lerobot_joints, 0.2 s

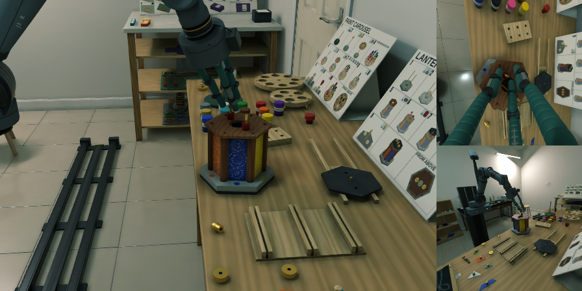R joints -10 -2 26 93 10 44 34, 692 200 1012, 37 31 -88, 64 60 48, 31. Torso joints 731. Base. Camera 569 -766 1360, 9 90 -43, 100 -10 0
{"j1.pos": -10.5, "j2.pos": -2.0, "j3.pos": 25.7, "j4.pos": 92.9, "j5.pos": 9.8, "j6.pos": 43.6, "j7.pos": 34.3, "grip.pos": 24, "t1.pos": 730.6, "forward.pos": 0.0, "left.pos": 0.0, "turn_left.pos": 0.0}

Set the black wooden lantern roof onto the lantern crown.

{"j1.pos": -10.4, "j2.pos": -2.0, "j3.pos": 25.7, "j4.pos": 92.7, "j5.pos": 9.7, "j6.pos": 43.9, "j7.pos": 34.2, "grip.pos": 24, "t1.pos": 730.7, "forward.pos": 0.0, "left.pos": 0.1, "turn_left.pos": 0.0}
